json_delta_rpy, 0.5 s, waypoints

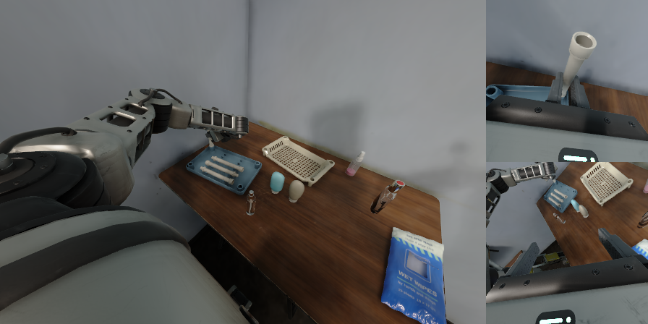R 388 -128 353, 10 78 -62, 86 -38 -34, 110. L 494 557 100, 1 86 -52, 100 -1 1, 16. Base. Head 39 43. Camera 101 49 509, 57 46 -68, 63 -78 0

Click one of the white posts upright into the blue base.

{"right": {"position": {"x": 2.5, "y": 2.5, "z": -0.6}, "rotation": {"roll": -0.2, "pitch": 0.2, "yaw": 0.0}}, "left": {"position": {"x": -1.0, "y": 0.6, "z": -25.9}, "rotation": {"roll": -0.7, "pitch": 0.0, "yaw": -0.4}, "grip": 0.00}}
